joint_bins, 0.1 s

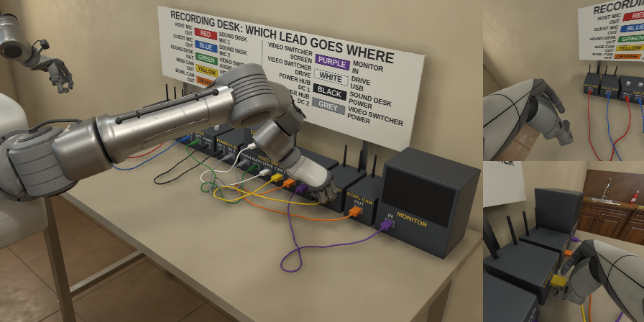R joints 97 52 -121 73 -110 64 -30, 766 -395 916, 46 0 -89, 2 -100 1, 14, tips 15 29 134, 17 72 135, 7 46 78, -11 44 71. L joints 112 118 -108 124 -105 54 -97, 496 438 1092, 27 -32 -91, -77 -64 0, 7, tips 17 -34 122, 18 -68 123, 7 -47 80, -11 -43 71. Torso joints 701. Base. Camera -236 -1012 1609, 65 61 -45, 68 -73 0

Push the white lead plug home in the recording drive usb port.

134 133 127 139 127 132 131 35 128 128 128 128 128 128 128 128 129 128 128 128 128 128 128 128 128 128 128 17 128 128 128 128 128 128 128 128 128 128 128 128 128 128 128 128
